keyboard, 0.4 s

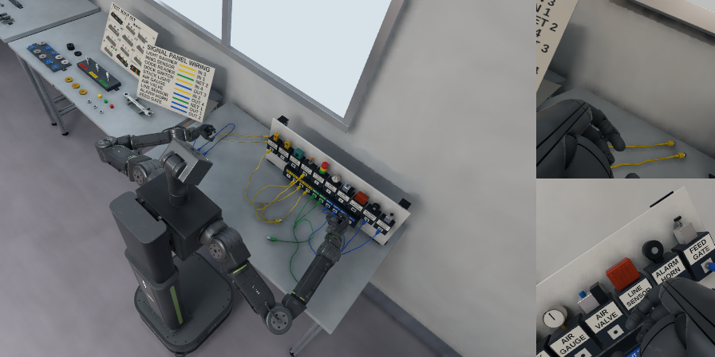R 424 1179 737, -22 26 94, 97 -1 23, 14, tips 14 21 91, 14 59 92, 5 36 63, -8 34 55, -18 32 50. L -99 1252 1184, 90 44 -4, -4 0 -100, 14, tips 14 -21 90, 14 -58 91, 5 -37 62, -9 -33 56, -18 -33 50. Base. Camera 1390, 10 79 60, 99 -13 0

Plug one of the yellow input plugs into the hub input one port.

L> d70 f22 w38 q3 j7
